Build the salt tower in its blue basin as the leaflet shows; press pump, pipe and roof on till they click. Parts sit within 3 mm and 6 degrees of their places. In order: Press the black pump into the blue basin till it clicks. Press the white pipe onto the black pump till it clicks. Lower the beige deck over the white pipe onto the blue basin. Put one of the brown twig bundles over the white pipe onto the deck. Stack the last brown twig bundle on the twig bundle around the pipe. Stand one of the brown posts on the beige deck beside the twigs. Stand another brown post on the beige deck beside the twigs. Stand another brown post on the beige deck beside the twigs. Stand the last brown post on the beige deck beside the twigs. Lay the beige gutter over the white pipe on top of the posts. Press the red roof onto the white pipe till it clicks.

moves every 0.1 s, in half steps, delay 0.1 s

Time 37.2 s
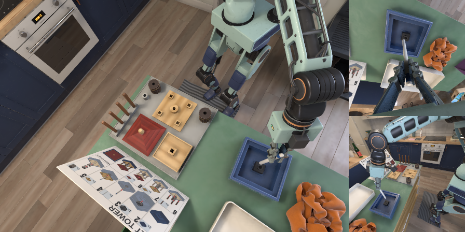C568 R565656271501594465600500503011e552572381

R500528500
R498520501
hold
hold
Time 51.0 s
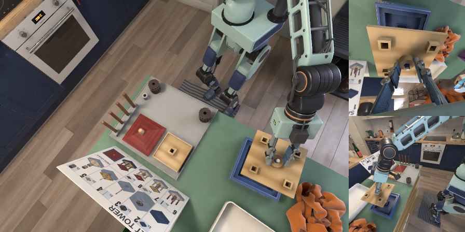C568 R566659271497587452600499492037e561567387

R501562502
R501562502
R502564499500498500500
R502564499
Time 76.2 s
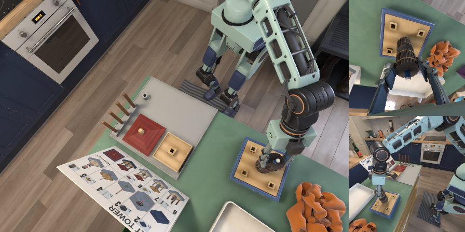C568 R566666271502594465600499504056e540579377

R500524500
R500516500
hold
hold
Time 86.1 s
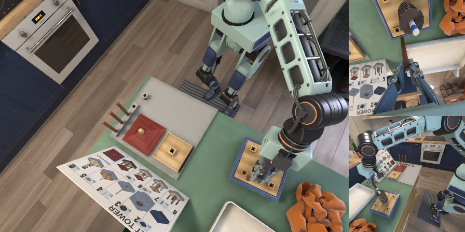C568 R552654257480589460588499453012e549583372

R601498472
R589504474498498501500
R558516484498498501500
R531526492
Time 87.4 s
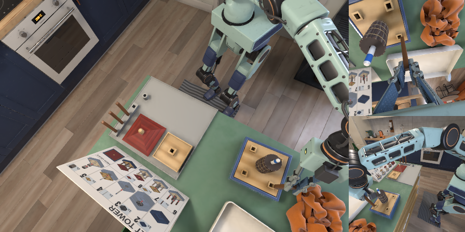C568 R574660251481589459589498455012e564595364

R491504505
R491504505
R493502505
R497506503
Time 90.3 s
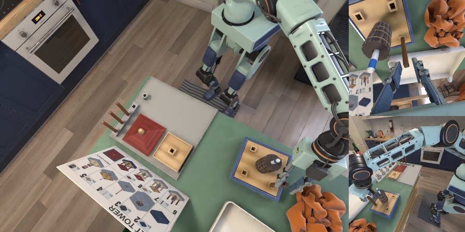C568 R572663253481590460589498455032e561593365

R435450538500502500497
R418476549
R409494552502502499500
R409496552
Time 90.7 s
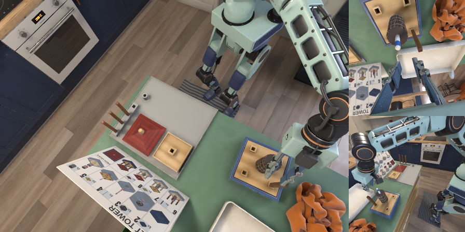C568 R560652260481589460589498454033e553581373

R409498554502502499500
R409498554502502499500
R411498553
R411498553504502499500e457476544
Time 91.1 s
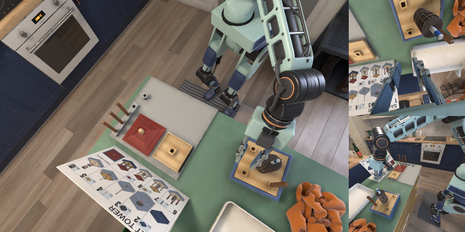C568 R539652271481590460588498453033e543571385

R409498554e458478542
R411498552502502499500e465480542
R409498552
R409498554502502499500
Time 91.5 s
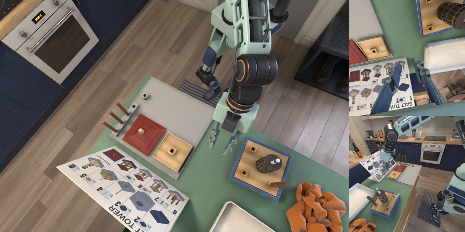C568 R520651283481590461588498452033e535565395

R408498555
R411500552502502499500
R409500554503504501500
R408502555
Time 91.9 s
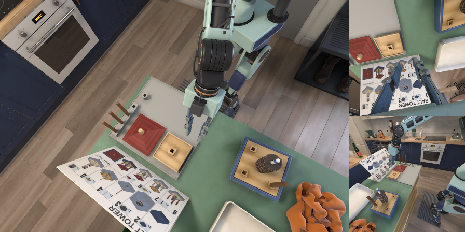C568 R500651294481590462587498451033e528562403

R411504552502502499500
R409506554
R409510554502502499500
R409512554
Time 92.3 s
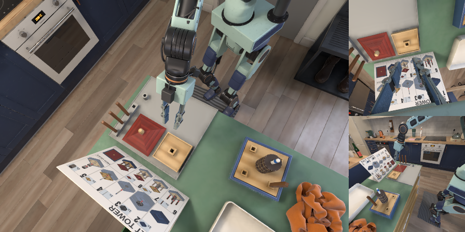C568 R480652305480591463587499450033e522561410

R412516551502502499500
R409518552
R411520552502502499500e455516524
R411522553e455520524
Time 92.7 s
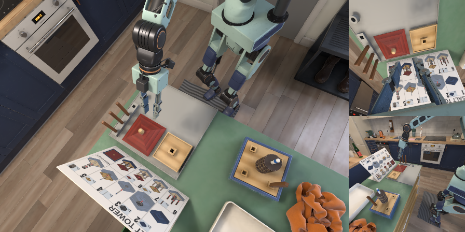C568 R460655317480591464586499449033e515563415

R411526553500502500500e457522521
R414528550500504500500e458524518
R413530553e455528517
R416532549503502501500e456530515
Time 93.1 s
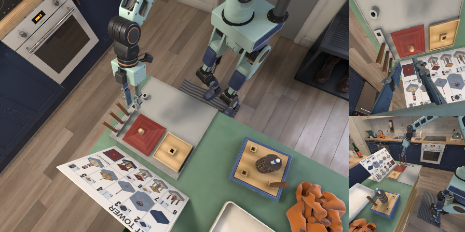C568 R441660328480592465585499447033e505568419

R429526543
R444520532
R462514523
R477510513
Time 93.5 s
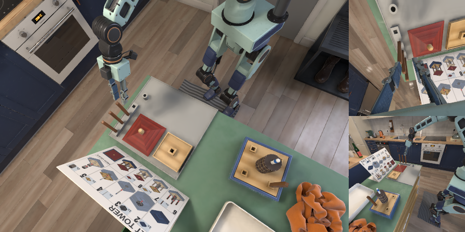C568 R425666337479592466585499447033e496574422

R488504507
hold
hold
hold
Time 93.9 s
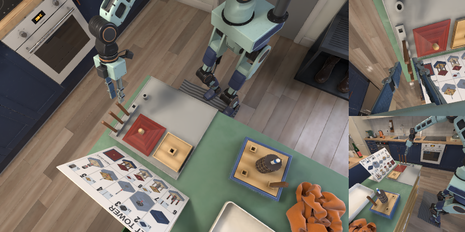C568 R422667339479592466585500447033e494576423

R498514494
R494528490500502500500
R490538485
R490538485
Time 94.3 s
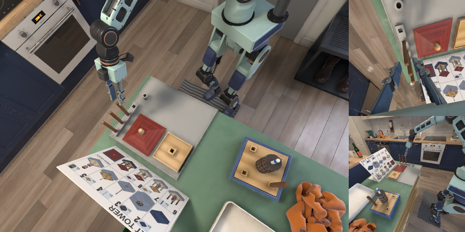C568 R421671338479592467584500446033e493577422

R494530490
R495520493
R498512494
R499510496
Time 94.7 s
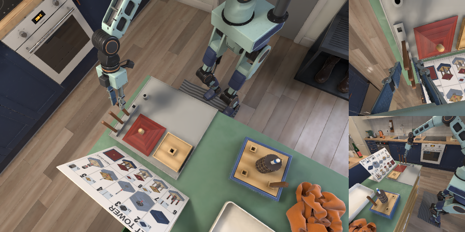C568 R419677336479592467584500446033e491581419

hold
hold
R500498500500500500467
hold
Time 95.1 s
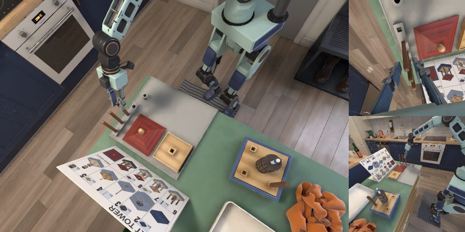C568 R419678335479592467584500446033e490582418

R500500500
hold
hold
hold
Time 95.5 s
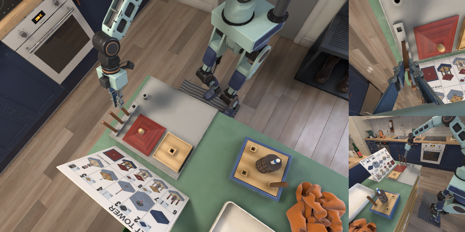C568 R419678335479592467584500446012e490582418

hold
hold
R500480500
R502456499
R510426494
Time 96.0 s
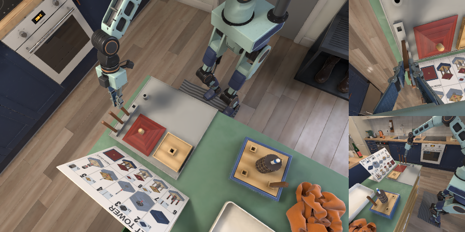C568 R419675335479592467584500446012e491582419

R525414486
R552434469
R577466455502498499500
R589488448
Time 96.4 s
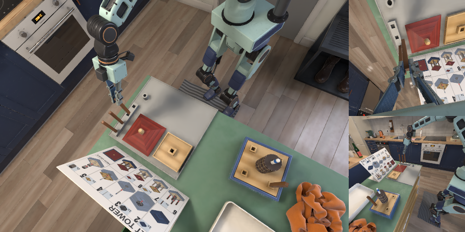C568 R428660331479592466584500446012e497575419

R593492447500498500500
R595494446499496498500
R595496446
R595496446
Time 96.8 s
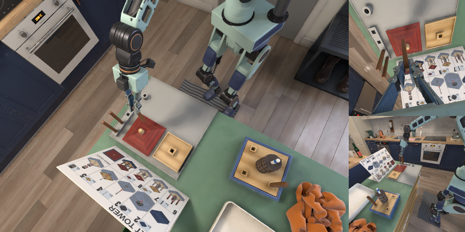C568 R448658319480592466585500448012e507569414

R595496446500498500500e534488478
R595494446
R595496446500496500500
R595494446
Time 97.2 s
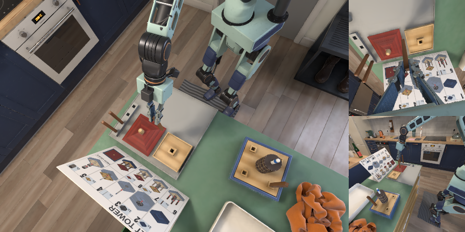C568 R469658308480592466586499449012e515566409

R593496447499498498500
R591496448499498498500
R593496447
R597494446500498500500
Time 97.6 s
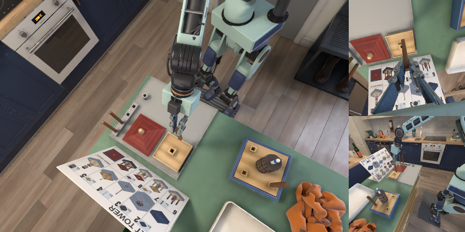C568 R489657296482592466587499451012e522565402

R595494446
R592496450500498500500
R593494447497496499500
R593496447
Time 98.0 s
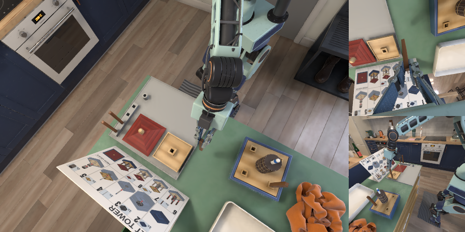C568 R511655285482592466588499452012e530567394

R593496447500498500500
R593496447500498500500e530526456
R593496447
R590498450498498501500
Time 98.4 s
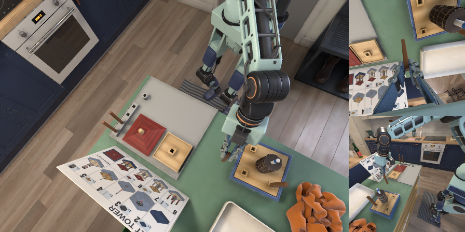C568 R531655274483592465588498453012e537572385

R580502456498496501500
R554514468
R528526483
R510526494
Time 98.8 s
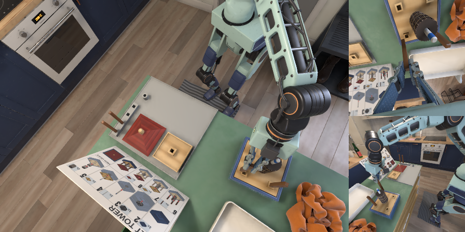C568 R546657266483592465589499454012e545578377

R502520499
R500510500
hold
hold
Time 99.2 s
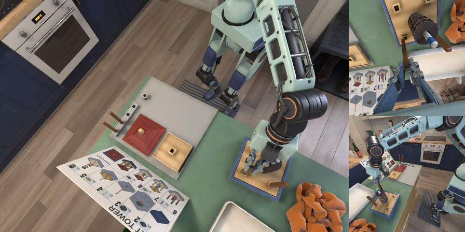C568 R547660265484592464589498455012e545579375

hold
R504502499
R507504497
R509506496
R509504496
R507504497
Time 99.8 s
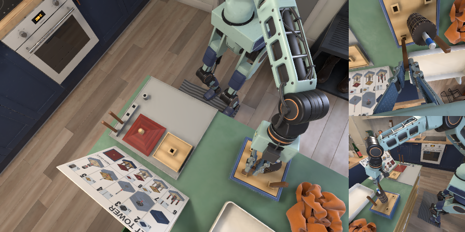C568 R548661265484592464589498455012e546580375

R504506499
R500510500
R500512500
R500512500
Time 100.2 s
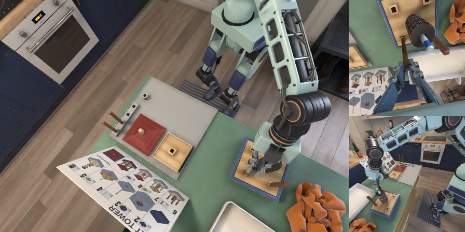C568 R549662264484592464589498455012e546580374

R500510500
R500510500
R500512500
R500512500
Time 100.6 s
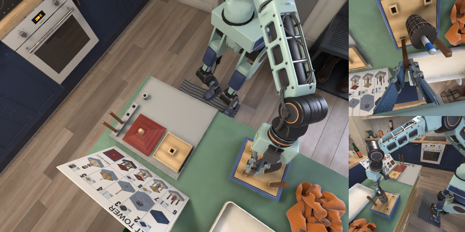C568 R549664264484592464589498455012e546581374

R500510500
R501510502
hold
R500504500
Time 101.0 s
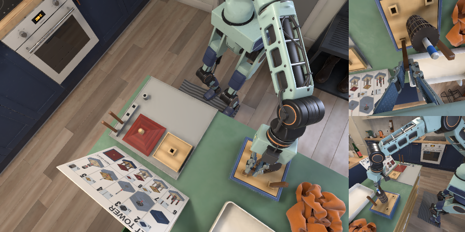C568 R549667264484592464589498455012e546581373

R500504500502500499500
hold
hold
R500504500502500499519
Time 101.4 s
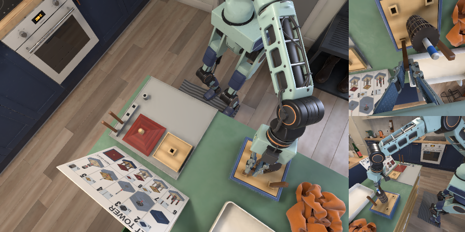C568 R549667264484592464589498455012e546582373

hold
hold
R500498500
hold
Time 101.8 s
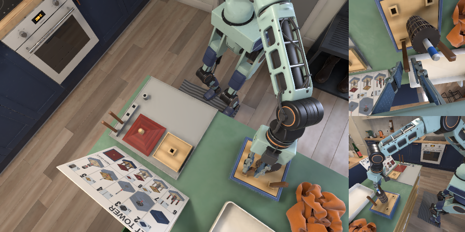C568 R549668264484592465589498455031e546582373

hold
hold
hold
hold
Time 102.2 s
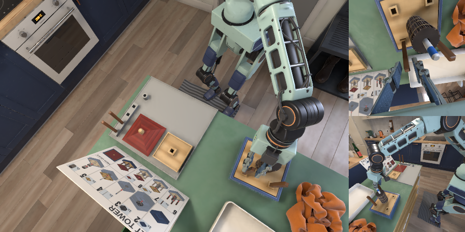C568 R549667264484592465589498455031e546582373

R500478500
R496456501498500501505
R476436511
R452434525
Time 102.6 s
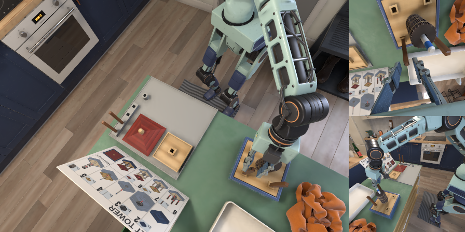C568 R548661265484592464589498455036e546580374

R424458538502502499497
R408490544
R400510547
R403512548500502500500e454478541
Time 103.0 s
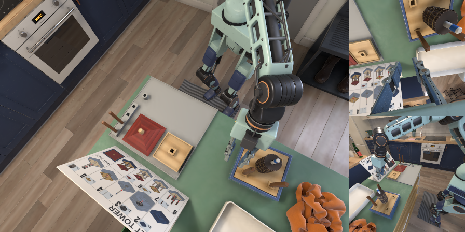C568 R531654273483592465589498454033e540573382

R404510550e455482539
R403510548500502500500e461486537
R405512547500502500500e464490533
R405512547503504501500e463492531
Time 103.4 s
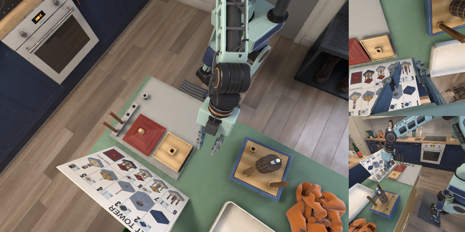C568 R510657283483592464588498453033e530569391

R401510549e462494530
R403510548500502500500e463498531
R403512548500502500500
R401512549500502500500
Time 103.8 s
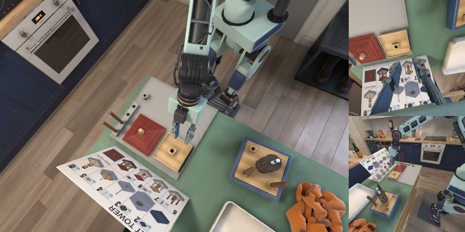C568 R488659293482592465587499451033e522568398

R401512549500502500500
R403512548500502500500
R401510549500504500500
R403512548
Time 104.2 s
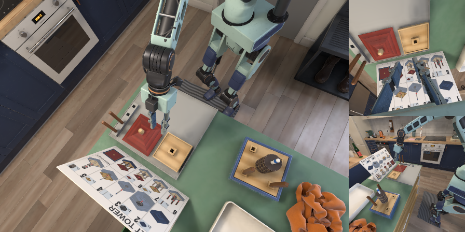C568 R466662304481592465586499450033e513569404

R405512547501502502500
R401512549501502502500
R403510548
R402512551500502500500
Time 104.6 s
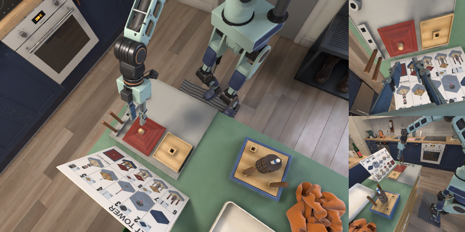C568 R445664314480592466586499448033e505573409

R403512548500504500500
R405512547
R419510540
R439506530
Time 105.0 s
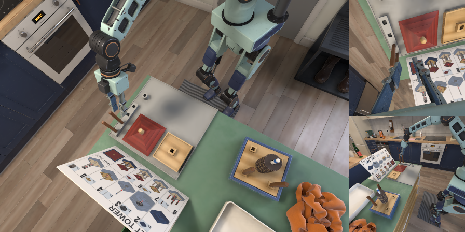C568 R424667325480592466585499447033e495580413

R457504521501502502500e478520510
R472504515
R486502508
hold
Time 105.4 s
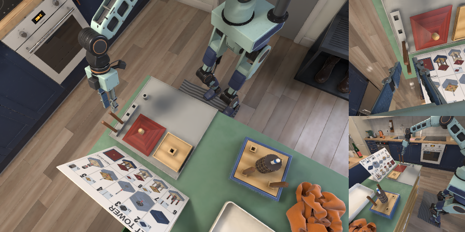C568 R415667329479592467584500446033e489585415

hold
R498514494
R493528488
R490538485
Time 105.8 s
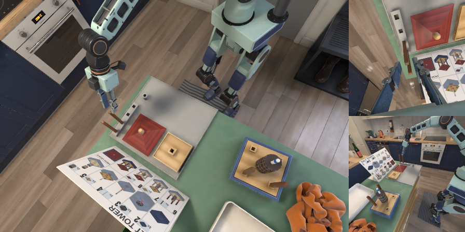C568 R415669328479592467584500446033e489586414

R490536485498500501500
R492528490
R495520493
R496510495
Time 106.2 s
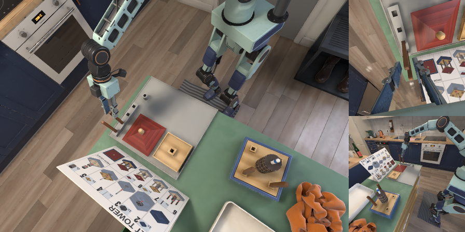C568 R413676326479592466584499446033e487591411

R499508496
R499504498
hold
R500500500500500500467
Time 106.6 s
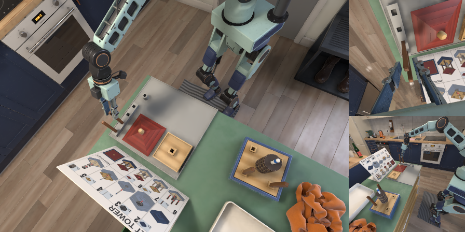C568 R413678325479592466584500446033e486592411

hold
hold
hold
hold
